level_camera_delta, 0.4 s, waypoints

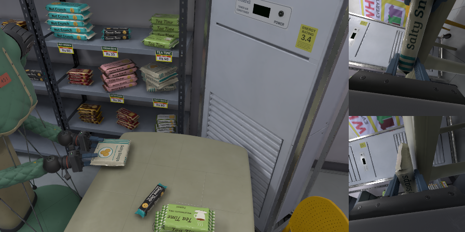R -394 981 990, 98 1 20, -1 100 -1, 37. L -390 982 1109, 98 1 -18, -1 100 -1, 37. Camera 1010, 0 58 81, 100 0 0

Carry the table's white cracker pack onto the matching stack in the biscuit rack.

R603393557501456500497 L558395550501456500497
